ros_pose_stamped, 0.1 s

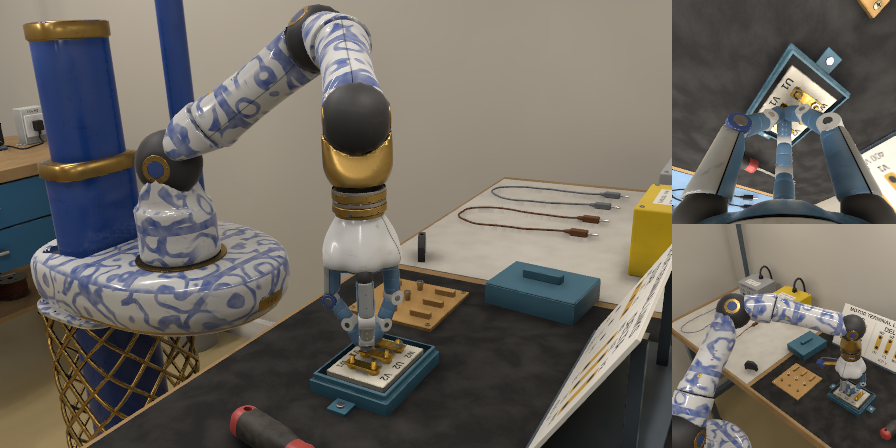R 540 -156 51, 1 -1 -100, 99 10 1, 0, tips 0 -6 145, 7 4 145, -6 4 145. Base. Camera 900 -714 402, -55 78 -31, 83 56 -5
pose: {position: {x: 0.5398, y: -0.1558, z: 0.0505}, orientation: {x: 0.670, y: 0.742, z: -0.001, w: 0.005}}
gripper: {position: 0.0000}
thumb: {thumb_x: 0.0000, thumb_y: -0.0059, thumb_z: 0.1454}
index: {index_x: 0.0067, index_y: 0.0040, index_z: 0.1453}
middle: {middle_x: -0.0062, middle_y: 0.0041, middle_z: 0.1453}
base: {forward: 0.0000, left: 0.0000, turn_left: 0.000}

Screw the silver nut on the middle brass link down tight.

pose: {position: {x: 0.5400, y: -0.1545, z: 0.0453}, orientation: {x: 0.830, y: 0.558, z: -0.002, w: 0.003}}
thumb: {thumb_x: 0.0000, thumb_y: -0.0002, thumb_z: 0.1427}
index: {index_x: -0.0022, index_y: -0.0012, index_z: 0.1404}
middle: {middle_x: 0.0023, middle_y: -0.0015, middle_z: 0.1402}
base: {forward: 0.0001, left: 0.0000, turn_left: 0.000}
